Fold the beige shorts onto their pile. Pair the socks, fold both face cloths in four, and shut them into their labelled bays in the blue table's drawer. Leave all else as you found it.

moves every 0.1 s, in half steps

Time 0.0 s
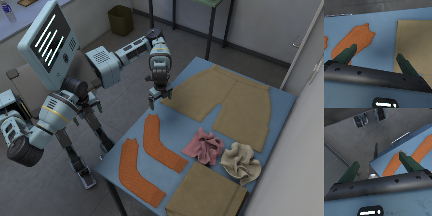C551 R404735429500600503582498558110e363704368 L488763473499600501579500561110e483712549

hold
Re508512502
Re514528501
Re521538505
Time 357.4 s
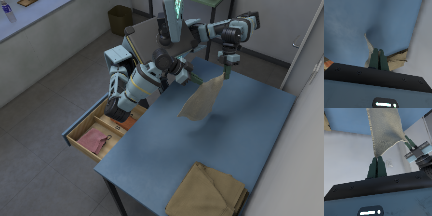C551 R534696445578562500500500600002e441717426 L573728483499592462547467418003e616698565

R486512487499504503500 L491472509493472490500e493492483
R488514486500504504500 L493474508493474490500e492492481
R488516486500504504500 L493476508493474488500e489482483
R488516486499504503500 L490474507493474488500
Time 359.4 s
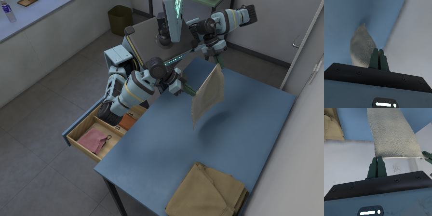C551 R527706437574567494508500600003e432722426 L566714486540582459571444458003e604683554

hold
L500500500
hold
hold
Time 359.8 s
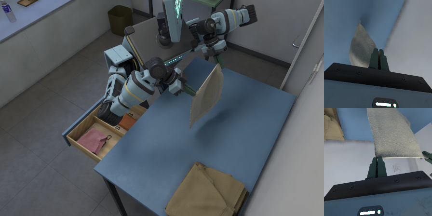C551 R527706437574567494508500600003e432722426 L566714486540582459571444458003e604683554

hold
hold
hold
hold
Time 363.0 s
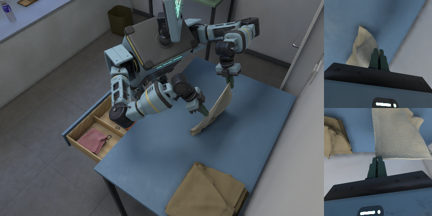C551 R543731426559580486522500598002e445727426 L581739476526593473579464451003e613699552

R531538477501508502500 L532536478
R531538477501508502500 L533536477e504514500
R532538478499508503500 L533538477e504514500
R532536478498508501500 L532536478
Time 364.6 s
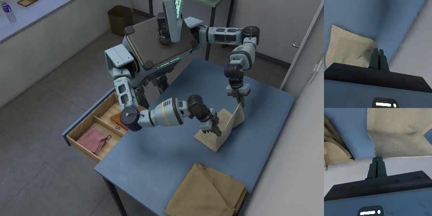C551 R558755416558579479533501594002e455738428 L597764465534588466576453455003e616713551

R468506522500494496500 L473504517491500487500e499492503
R468508522499494498500 L473506517491500487500e498492501
R470512521499494498500 L474508519491500487500e499500498
R472508520499494498500 L474506519491500487500
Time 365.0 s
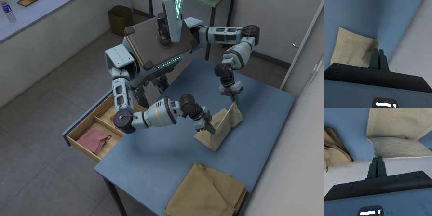C551 R552757420561577481529500596002e447741427 L591765469542581460571443458003e616712551

R473512517501494497500 L475510516492500489500
R478512514501496497500 L480508513493498492500
R483508511499496498500 L485506510494498494500
hold
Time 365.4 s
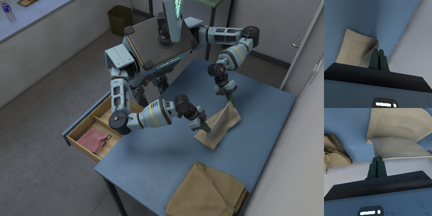C551 R547759423562576483526500597002e441743427 L587766471547577457567437461003e616713549

R496500502
L500500500
hold
hold
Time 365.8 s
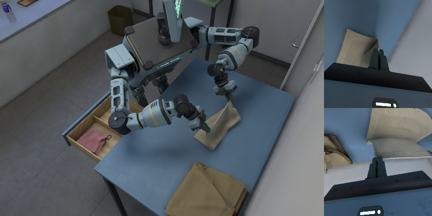C551 R547759423562576483526500597002e441743427 L587767471547577457567437462003e616713549

hold
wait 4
R495504503 L498504501499502498500
R489508508 L496508502498504496500
R483512511 L493512504498506496500
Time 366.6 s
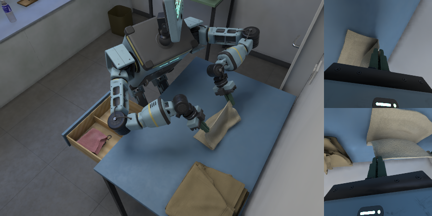C551 R546760424562576483526500597002e440744427 L587768472547576455566436461003e616714549

R480514513 L493514504497506495500
R478518514 L491516505497508495500
R477520517503500501500 L491518505497508495500
R477520517 L491518505497508495500
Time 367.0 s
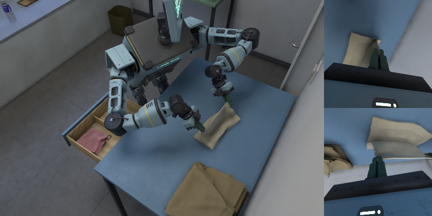C551 R542763427562576483526500597002e435746427 L585771473547574452562433459003e616716549

R479522516 L491520505496508493500
R483524514499500498500 L492520507496508493500
R484526513 L490520507497506495500
R484528513499500498500 L492520507498504496500e501506497
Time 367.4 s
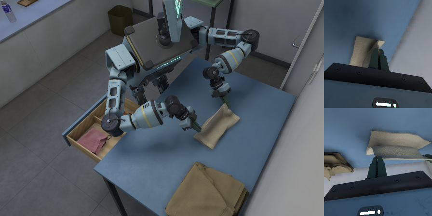C551 R538769431563576483526500597002e431749428 L583776474548570447556429457003e616719549

R485528510499500498500 L491520505497506495500
R488528511 L491518505495506496500
R489524508499500498500 L493518504495504496500
R490524507499500498500 L495518503498504496500
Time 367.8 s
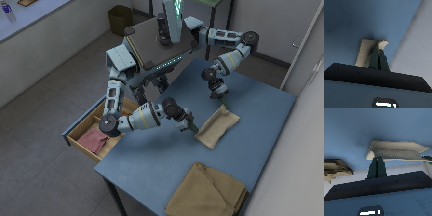C551 R535775433564575483526500597002e427752429 L581780475548567443552426457003e616721548

R493524504 L495516503498504496500
R496522505 L495516503496502497500
R495520503 L496514502496502497500
R495518503 L498512501
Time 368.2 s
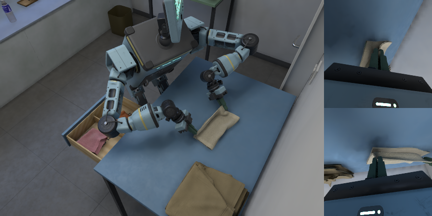C551 R534780434564575483526500597002e425755430 L580783475548565441550425458003e616724547

R496516502 L498510501499502498500
R498514501 L498508501
R499510498 L500506500499500498500
hold
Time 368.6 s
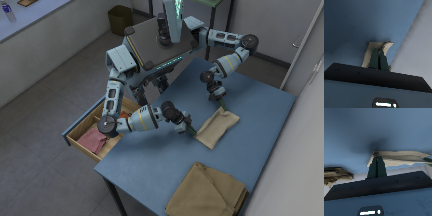C551 R533782434564575483526500597002e424756430 L580784476548564441549424458003e616725547

hold
hold
R497502504 L499500503497500499500
R494502506 L496500505
R492504507502500499500 L492502507496502500500
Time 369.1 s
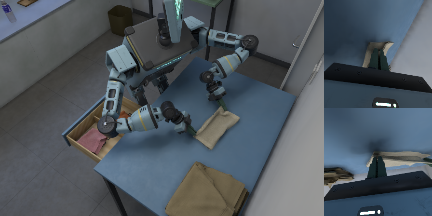C551 R533782434564575483526500597002e423756431 L580784476549564440549423459003e616725547

R490504507 L489502506
R490504510 L489502508495502503500
R488504511 L487502509494502501500e500502500
R490504510 L489504508494502501500
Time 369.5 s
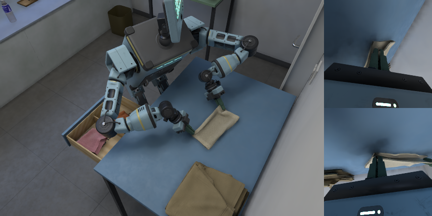C551 R531783436565574483526499597002e421757431 L577785478547562437550422461003e616727547

R490504510 L489502506496502500500
R490506507500500500500 L491502505496502500500
R493502504 L493500504
hold
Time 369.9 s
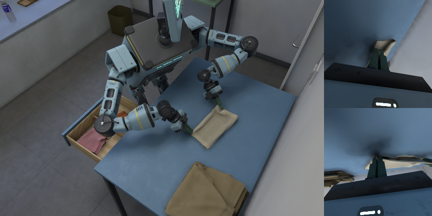C551 R529784438565574483526499597002e419757432 L575785479546560435549422463003e616728547

R501500502
hold
hold
R500500500500500500510 L502500499
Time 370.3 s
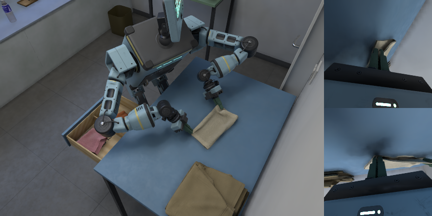C551 R529784438565574483526499597002e419757432 L575785479546560434549421463003e616728546

R500498500500500500516 L504500498
L506500499
R500498500500500500505 L509498500
R500498500 L512498501
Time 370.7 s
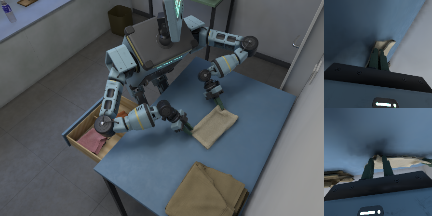C551 R529784438565574483526499597023e419757432 L576785479546560434549421463003e616727548

R500496500 L514498501500500500510
R497494499 L512498501500500500505
R497494499 L507496501500500500507
R496494500 L503494501
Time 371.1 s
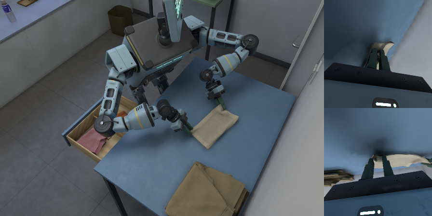C551 R529783438565574483526499597023e419756432 L579785479546560435549422463012e617727550

R492492502 L502494499500500500509
R490490503 L502496499
R492490502 L500496500
R492490502 L500498500
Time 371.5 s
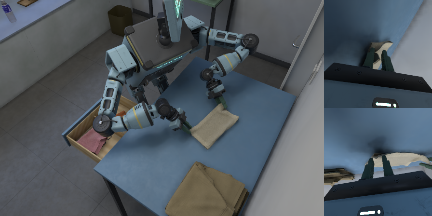C551 R527781439565574483526499597023e418755432 L579784479546560435549422463021e618726551

R492488502500500500505 L501500502
R492486502500504504500 L503500505502500504500
R490484503502508508505 L504500512506500506500
R491484505503510510500 L510498522507500508500
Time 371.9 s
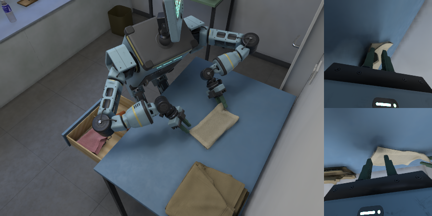C551 R525778439562576482529500596034e418753431 L579783480544562436551423461021e618726553

R488482504504512512506 L513500532507502508500
R488482504503512514500 L517500536507502508500e512486552
R492482502503512514504 L520500537509500509500
R495484503504512512500 L522496532511498517500
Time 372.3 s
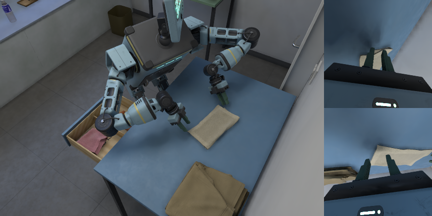C551 R523774440553582479537500593044e423750429 L583783487540568439555429457021e621723564

R496486502503512510504 L521492527513496525503
R499488503505512509500 L522484524515492528500
R501488502505512509504 L520478524516492530503
R502486504505512509500 L520470521514492531500
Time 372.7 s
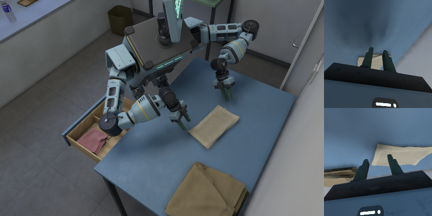C551 R522771441547586478544499590052e429748428 L587781492530580447568444453026e622720577

R502488504503512510504 L521466523513492529500
R504488503505512509500 L521460523515494528500
R504490503505512509504 L523454522516494530504
R505490504505510509500 L522450520514492531500
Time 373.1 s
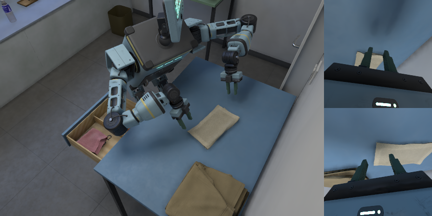C551 R523768441538590477553499585059e435745427 L592772497511591459582468452030e621717588

R507490505502510508500 L519452519513492529500e494482526
L511468512510496518500e497486515
R501500502501502502500
L500500500501500502500
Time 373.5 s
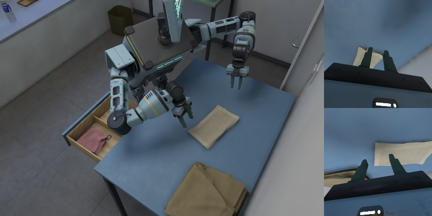C551 R524767442533591476557500582059e439744427 L595765500500594466587483453030e621715592

L500502500
hold
hold
hold
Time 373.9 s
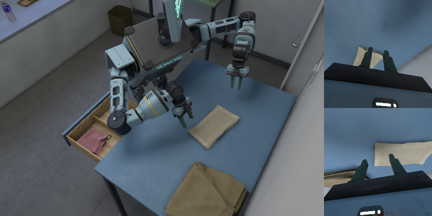C551 R524767442533591477557500582059e439744427 L595765500500594465587483453030e621715592

R515500503505500497496 L497502495503502501497
R533500510511502494488 L493506492504504500494
R547500515514502492500 L492510489507504501500
R556500520519502492491 L490514485509506500495
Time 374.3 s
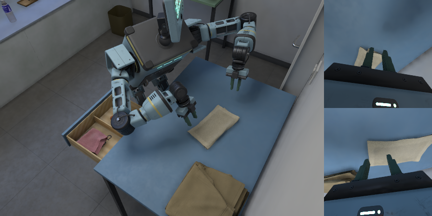C551 R532767444537591484558491581041e443745427 L594766498499595469586485451019e621714588

R565500524522502490500 L489514483511508499500
R571500525524502489490 L486516483512508501495
R572500524523502488500 L486516483512508501500
R571498525523502488491 L488518482512508501496
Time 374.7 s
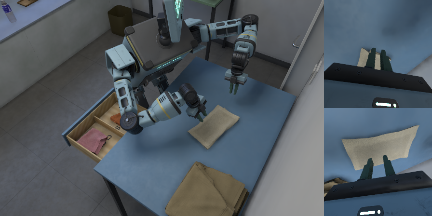C551 R547767450544590499557473577022e454748430 L591770494497597478582490444010e621713579

R569498526524502489500 L485516481512508501500
R566500526524504489496 L486518483510508501500
R566504526526502493500 L486518483509506500500
R567506527525500496495 L486518483508506498500
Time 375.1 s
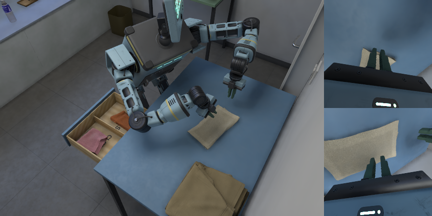C551 R561768455549586515556456570010e463751433 L588774490496599485579494439010e621712570

R569510526524500498500 L485518481508506498500
R569514526526502497500 L485520481509506500496
R566518526526502497500 L485520481509506500500e491496457
R561520524526502497490 L486520483508504498495e490494460
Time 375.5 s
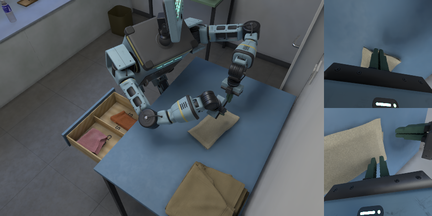C551 R576771461550581531556442559004e475754440 L584778486496600492576498436000e619712561

R554518523524500498500 L490518485508504498500
R545520521524500498500 L492518489508506498500
R536518517518500499500 L493518492
R528516514511500499500 L493516492504502498500
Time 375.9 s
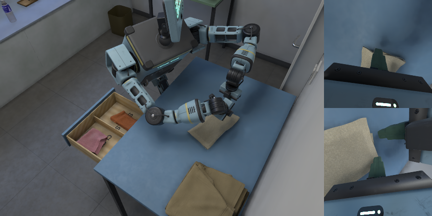C551 R585775465551575543556434550000e483756446 L583782484498600497575500433000e617712555

R524514514 L496514493
R520516512 L497514495
R516516509 L498514496
R512516505 L499512498
